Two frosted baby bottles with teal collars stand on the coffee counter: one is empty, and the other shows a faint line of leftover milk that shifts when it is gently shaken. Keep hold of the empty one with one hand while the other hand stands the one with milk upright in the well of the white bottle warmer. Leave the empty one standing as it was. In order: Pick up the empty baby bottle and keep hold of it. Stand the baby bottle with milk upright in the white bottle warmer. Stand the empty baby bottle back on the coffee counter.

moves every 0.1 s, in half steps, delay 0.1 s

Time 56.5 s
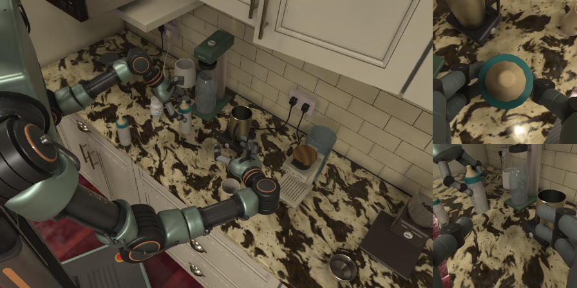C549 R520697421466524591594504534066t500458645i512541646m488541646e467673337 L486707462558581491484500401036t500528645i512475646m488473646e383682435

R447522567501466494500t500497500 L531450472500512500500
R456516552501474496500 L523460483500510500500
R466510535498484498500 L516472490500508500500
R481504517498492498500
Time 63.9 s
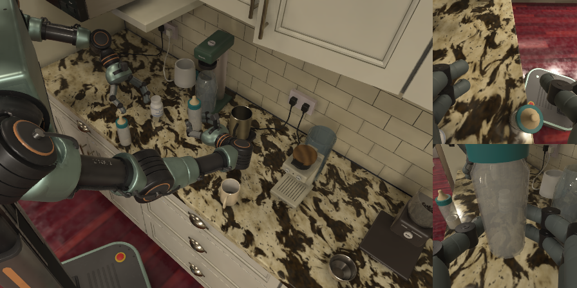C549 R494708455444524579582500558036t500473645i512527647m488526646e469662364 L438709475547565440424496435076t500547645i512454646m488454646e339642490

L414536547504522499500
L431530538507516497500
L451522527507510495500
L472512514
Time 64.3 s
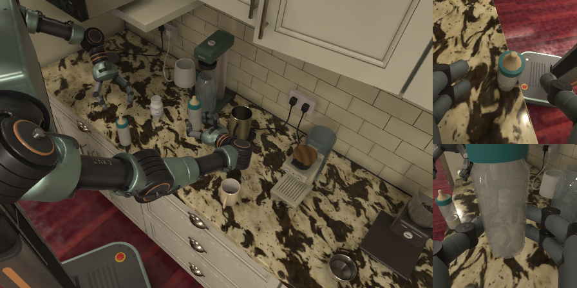C549 R494708455444524579582500558036t500473645i512527647m488526646e469662364 L421717484538566436415498447076t500547645i512454646m488454646e337636493

L487504506502502498500
hold
hold
hold
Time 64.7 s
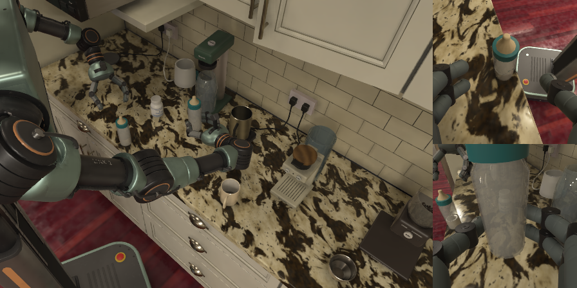C549 R494708455444524579582500558036t500473645i512527647m488526646e469662364 L418719487538567436414500449076t500547645i512454646m488454646e337635494

hold
L499498496
L499498494
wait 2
L501498496t500499500i500501500m500501500
